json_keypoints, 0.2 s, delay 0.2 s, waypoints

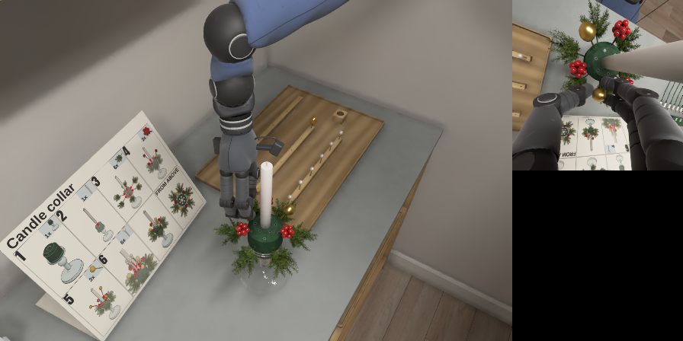R 725 -213 209, -21 18 -96, -26 94 23, 10, tips 0 -18 176, 15 14 178, -15 16 178. Base. Camera 400 226 898, 38 -57 -73, -83 -56 0
{"arm": {"points": [749.5, -234.8, 324.1, 728.8, -227.6, 205.1, 720.8, -199.2, 212.1], "thumb": [0.0, -17.8, 175.8], "index": [15.2, 14.2, 177.6], "middle": [-15.2, 15.9, 177.7]}, "base": [0.0, 0.0, 0.000]}

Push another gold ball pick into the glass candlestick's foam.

{"arm": {"points": [740.5, -245.5, 323.9, 725.7, -230.2, 205.0, 719.5, -204.3, 212.3], "thumb": [0.0, -15.8, 175.3], "index": [15.2, 13.7, 177.5], "middle": [-15.2, 14.6, 177.0]}, "base": [0.2, -0.1, 0.001]}
